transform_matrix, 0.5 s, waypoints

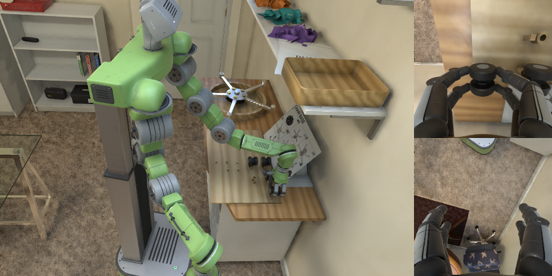R 326 -512 974, 0 0 -100, 86 52 0, 126, tips 18 -74 147, 18 74 147, -18 74 147, -18 -74 147. L 603 76 857, 0 -1 -100, -21 98 -1, 42, tips 19 28 146, 18 -30 146, -18 -30 146, -18 29 146. Base. Camera 345 -914 1978, -8 75 -65, 98 17 7
right matrix: -0.517 0.856 -0.002 0.326 0.856 0.517 0.001 -0.512 0.002 -0.001 -1.000 0.974; gripper: 0.126; thumb: 0.018 -0.074 0.147; index: 0.018 0.074 0.147; middle: -0.018 0.074 0.147; ring: -0.018 -0.074 0.147
left matrix: -0.978 -0.211 0.001 0.603 -0.211 0.978 -0.005 0.076 0.000 -0.006 -1.000 0.857; gripper: 0.042; thumb: 0.019 0.028 0.146; index: 0.018 -0.030 0.146; middle: -0.018 -0.030 0.146; ring: -0.018 0.029 0.146
base: 0.000 0.000 0.000

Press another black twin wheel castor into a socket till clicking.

right matrix: -0.524 0.852 -0.005 0.326 0.852 0.524 0.004 -0.512 0.006 -0.002 -1.000 0.974
left matrix: -0.978 -0.211 -0.004 0.588 -0.211 0.978 -0.001 0.104 0.005 0.000 -1.000 0.937; gripper: 0.028; thumb: 0.019 -0.002 0.133; index: 0.018 0.015 0.125; middle: -0.018 0.014 0.125; ring: -0.018 -0.014 0.125
base: 0.000 -0.001 0.000
